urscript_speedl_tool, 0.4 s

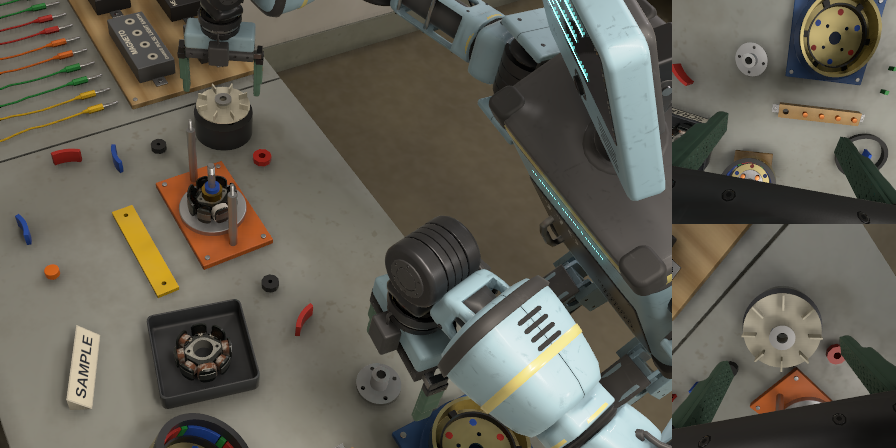R -118 912 1065, 0 100 0, 100 0 0, 110. L 147 811 467, -1 100 0, 41 1 -91, 110. Base. Camera 1029, 7 76 64, 100 -9 0

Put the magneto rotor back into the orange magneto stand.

speedl(in_tool([0.019, 0.001, 0.029, 0.01, 0.00, -0.34]), a=5) # right
rq_move(0) # right
speedl(in_tool([0.000, 0.000, 0.000, 0.00, 0.00, 0.00]), a=5) # left
rq_move(0) # left
set_base([0.000, 0.000, 0.000])
